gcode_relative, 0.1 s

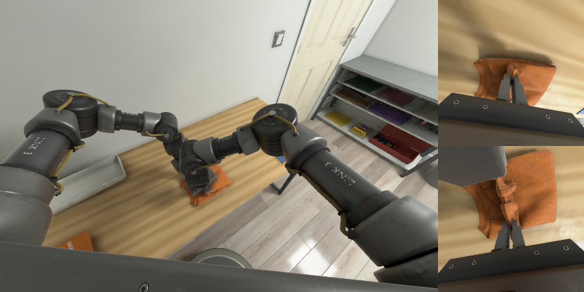R 423 94 64, 23 -1 -97, 65 -74 16, 7. L 501 164 63, 5 -17 -98, 65 -74 16, 7. Base. Head 5 50. Camera 127 7 707, 64 5 -77, 9 -100 0

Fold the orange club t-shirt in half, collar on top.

T1 G91 G1 X-0.8 Y1.3 Z-4.9 A-0.1 B-0.2 C0.0 S7.6
T2 G91 G1 X-0.7 Y1.3 Z-5.2 A-0.2 B-0.2 C0.0 S4.9
